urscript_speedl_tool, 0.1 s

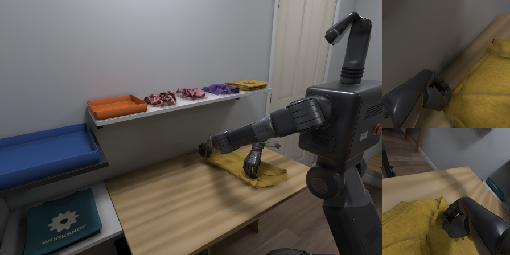R 321 684 1022, 0 100 0, -61 0 -79, 0, tips 15 44 122, 21 57 124, 4 56 124, -12 54 122, -27 57 109. L 77 679 1261, -6 98 20, 29 21 -93, 0, tips 16 -43 122, 21 -56 125, 4 -55 124, -13 -52 122, -27 -55 109. Base. Camera 1493, -2 35 94, 100 5 0

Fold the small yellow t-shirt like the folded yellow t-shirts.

speedl(in_tool([0.001, 0.038, -0.074, 0.00, 0.00, 0.06]), a=5) # right
rq_move(255) # right
set_thumb([0.000, 0.000, 0.000]) # right
set_index([0.000, 0.000, 0.000]) # right
set_middle([0.000, 0.000, 0.000]) # right
set_ring([0.000, 0.000, 0.000]) # right
set_little([0.000, 0.000, 0.000]) # right
speedl(in_tool([0.000, 0.000, 0.000, 0.00, 0.00, 0.00]), a=5) # left
rq_move(254) # left
set_thumb([0.000, 0.000, 0.000]) # left
set_index([0.000, 0.000, 0.000]) # left
set_middle([0.000, 0.000, 0.000]) # left
set_ring([0.000, 0.000, 0.000]) # left
set_little([0.000, 0.000, 0.000]) # left
set_base([0.000, 0.000, 0.00])
